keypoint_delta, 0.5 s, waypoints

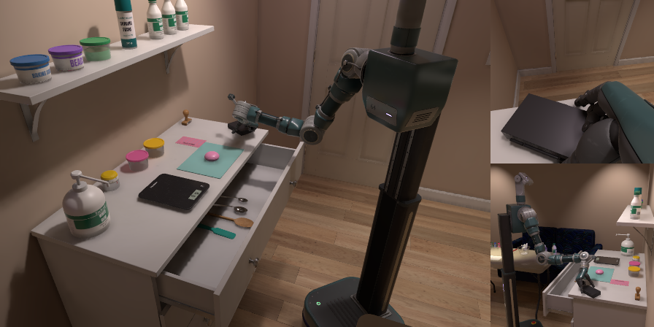R -13 758 1610, -36 84 41, 77 2 63, 67, tips 15 -9 124, 15 102 125, 6 43 74, -10 40 66, -21 39 59. Camera 1727, 0 51 86, 100 0 0

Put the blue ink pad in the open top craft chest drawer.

R500500500520500517479499483t500520500i500482501m500500500r500500500l500500500
